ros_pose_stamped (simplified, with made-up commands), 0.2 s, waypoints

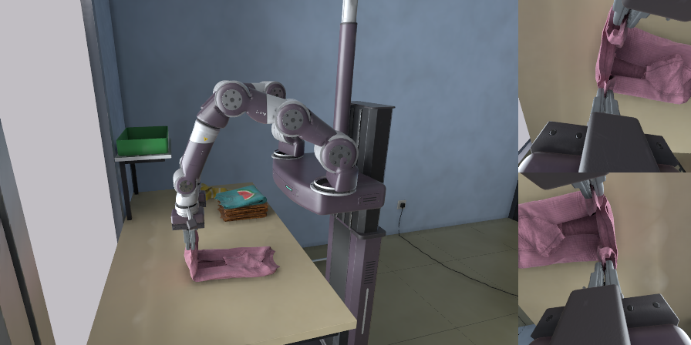R 453 -71 124, 1 12 -99, 99 -11 -1, 7. L 472 53 123, -1 -12 -99, -99 11 0, 5. Base. Camera 498 962 639, -25 -92 -30, -96 26 0
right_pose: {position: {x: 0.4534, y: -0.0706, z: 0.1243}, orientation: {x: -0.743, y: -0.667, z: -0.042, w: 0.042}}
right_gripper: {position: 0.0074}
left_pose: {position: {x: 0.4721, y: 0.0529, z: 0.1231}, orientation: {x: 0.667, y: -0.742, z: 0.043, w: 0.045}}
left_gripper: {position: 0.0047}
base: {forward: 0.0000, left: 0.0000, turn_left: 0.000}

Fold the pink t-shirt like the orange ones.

right_pose: {position: {x: 0.4553, y: -0.0712, z: 0.1232}, orientation: {x: -0.743, y: -0.667, z: -0.042, w: 0.042}}
right_gripper: {position: 0.0082}
left_pose: {position: {x: 0.4740, y: 0.0523, z: 0.1221}, orientation: {x: 0.667, y: -0.742, z: 0.043, w: 0.044}}
left_gripper: {position: 0.0041}
base: {forward: -0.0166, left: 0.0023, turn_left: 0.000}
